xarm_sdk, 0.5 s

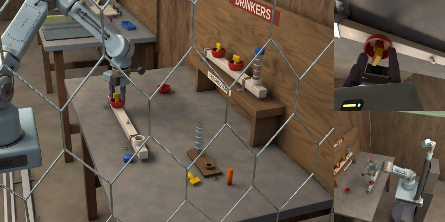R 507 81 89, 0 0 -100, 54 -84 0, 44. Base. Camera 151 -1421 787, 30 84 -44, 94 -33 1
arm.set_servo_cartesian([506.9, 80.5, 88.6, -179.8, 0.2, 32.5])
arm.set_gripper_position(519)
base.move(0.0, 0.0, 0.0)

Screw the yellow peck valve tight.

arm.set_servo_cartesian([515.9, 100.8, 89.7, -179.8, 0.1, 94.2])
base.move(0.0, -0.1, 0.0)
